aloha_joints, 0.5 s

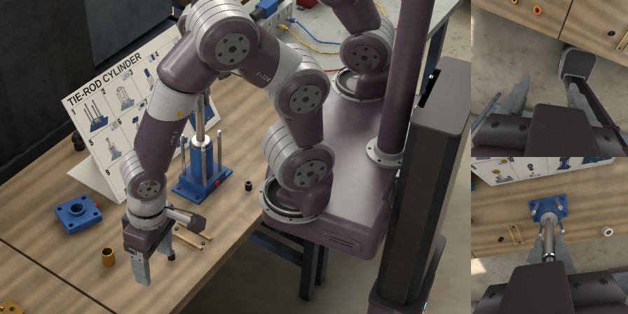R joints -12 28 19 105 0 28 21, 422 -109 262, -1 0 -100, -15 -99 0, 22. L joints 46 6 27 124 1 23 -46, 251 381 300, 0 -1 -100, 1 -100 1, 66. Torso joints 885. Base. Camera -247 1064 1321, 32 -66 -67, -90 -44 0
[0.796, 0.109, 0.471, 2.166, 0.020, 0.398, -0.810, 0.70, -0.215, 0.494, 0.334, 1.836, 0.000, 0.487, 0.371, 0.23, 0.885, 0.000, 0.000, 0.000]

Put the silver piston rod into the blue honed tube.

[0.797, 0.109, 0.471, 2.166, 0.021, 0.397, -0.811, 0.70, -0.216, 0.627, 0.392, 1.771, -0.001, 0.360, 0.372, 0.00, 0.886, 0.000, 0.000, 0.000]
